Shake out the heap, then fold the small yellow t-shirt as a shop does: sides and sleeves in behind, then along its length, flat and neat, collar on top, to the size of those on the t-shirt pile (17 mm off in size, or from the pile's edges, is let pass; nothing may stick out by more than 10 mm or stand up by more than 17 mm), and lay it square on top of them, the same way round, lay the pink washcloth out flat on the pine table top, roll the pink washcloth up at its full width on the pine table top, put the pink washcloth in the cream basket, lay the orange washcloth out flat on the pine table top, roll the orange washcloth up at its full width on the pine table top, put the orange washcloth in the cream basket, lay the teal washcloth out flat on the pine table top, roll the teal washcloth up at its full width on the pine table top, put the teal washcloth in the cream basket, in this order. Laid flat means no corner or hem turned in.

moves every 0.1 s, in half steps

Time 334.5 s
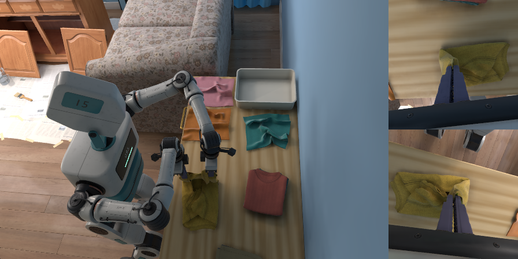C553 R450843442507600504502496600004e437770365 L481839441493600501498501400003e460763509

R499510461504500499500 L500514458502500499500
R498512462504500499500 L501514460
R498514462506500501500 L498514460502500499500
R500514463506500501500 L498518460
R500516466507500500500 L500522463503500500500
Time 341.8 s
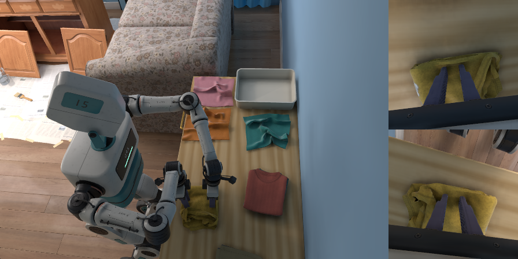C553 R450872423509599488502512599026e437782359 L479871422491599488497488401026e464782498

L500504500
R500504500
L500504500
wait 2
L500504500
R500504497 L500506500
hold
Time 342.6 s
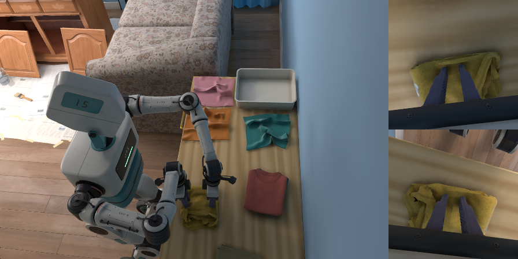C553 R450872423509599488502512599026e437783359 L479872422491599488497488401026e464782498

L500504500
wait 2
R500504493501502502526 L500504493503500500526
R500504486503502500500 L500506486
R499506481503500500500 L497506482503500500500
R500506483503500500500 L498506484503500500500
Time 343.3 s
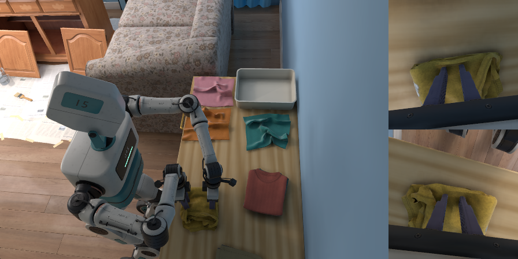C553 R450872421509599490502510599027e436783356 L479872420491599490497490401036e463782494

hold
R500504497501500502500 L500506500
hold
hold
hold
L500506500500500500500
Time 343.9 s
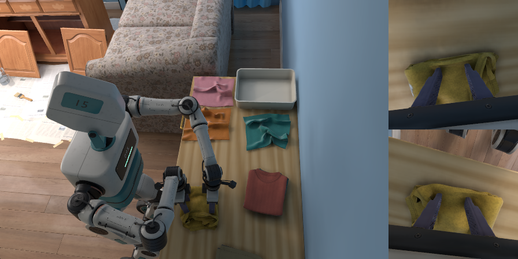C553 R450872419508599491503508600052e435783354 L479872418491599491497491400052e463782492

hold
hold
R500506493500500500526 L501506494500500500526
R501506487502500499500 L502506489502500499500
R500508483503500500500 L501508484502500499500
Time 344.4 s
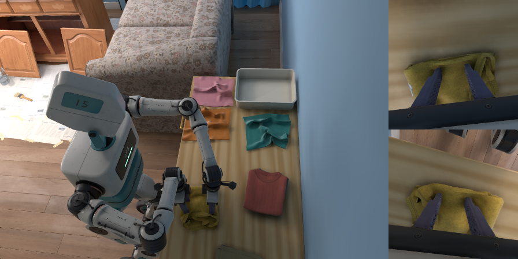C553 R450872418509599492503507600060e434783352 L479872417491599493498493400060e463783490

R500508483503500500500 L502508486503500500500
L503508493
hold
hold
hold
hold
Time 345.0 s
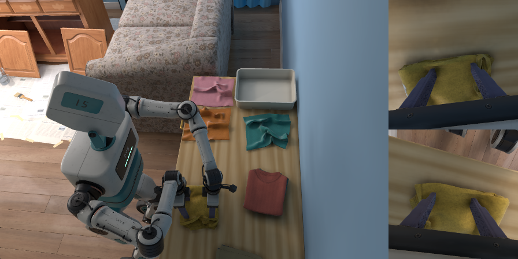C553 R450872417509599495502505600078e433783349 L479872416491599495498495400078e462783487

R500506486498500501524 L500508490497500500524
R499508478 L501508484
R500508476 L500508480499498498500
R499506478 L500508480
R498506484
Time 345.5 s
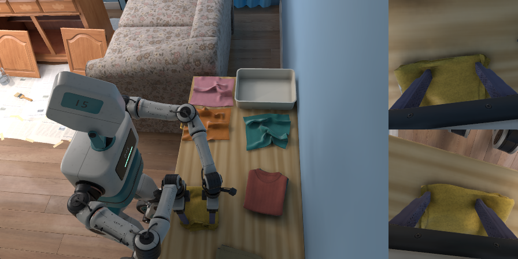C553 R450872413509600496502504600102e430783345 L479872412492600496498495400102e461784483

R499508496
hold
hold
hold
hold
R499508491497500502527 L499508496500502500527
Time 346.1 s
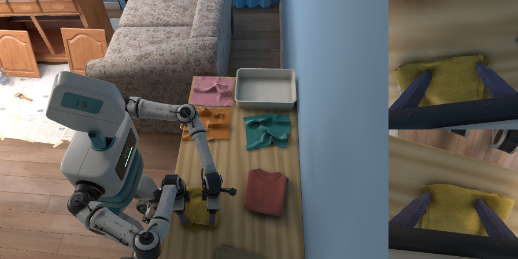C553 R450872413509600496502504600101e430783345 L479872412492600496498495400102e461784483

R500508486498500501500 L500510490
R499508481498500501500 L501510487501502502500
R499508481498500501500 L500510486
L500510493
R499508496
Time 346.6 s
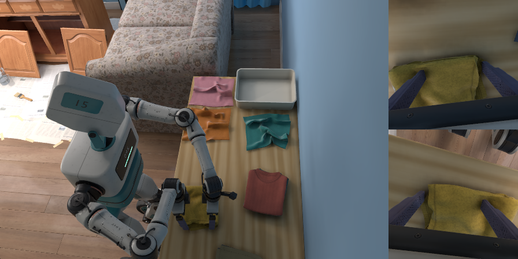C553 R450872410509600498502502600128e428783341 L479872409491600498497498400128e460785479

L502508499497500500500
hold
hold
hold
R501498494 L500498497
R501488494 L500488497
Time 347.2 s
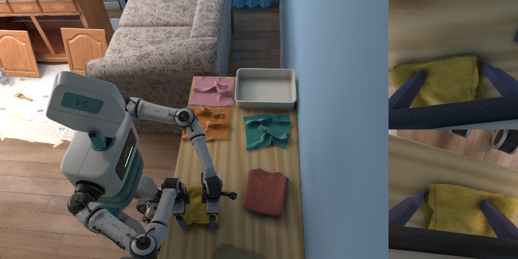C553 R450872410508600497503503600128e428783341 L479872409491600498497498400128e460785478

R500474497 L500476497
R500464500 L502464499
R500458503498500501500 L502458503
R500456510501500502500 L501456509499498498500
R500458520 L502456520
